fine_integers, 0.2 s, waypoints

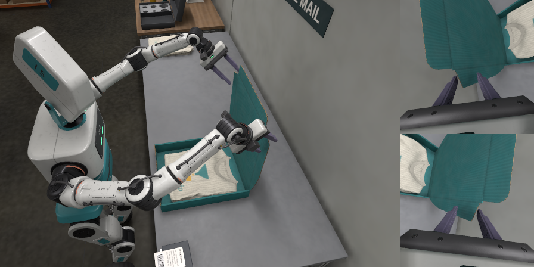R 750 -215 442, 67 25 -70, 72 0 69, 60. L 754 194 444, 67 -26 -70, -72 1 -69, 60. Base. Camera 387 -763 1181, 14 65 -75, 98 -20 1
74974,-21500,44227,17475,19337,9679,6020,75382,19433,44389,-17340,19490,-9828,5957,0,0,0

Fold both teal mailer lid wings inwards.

74562,-21516,44127,17477,19331,9676,6020,74971,19424,44288,-17401,19487,-9913,5957,1,0,1
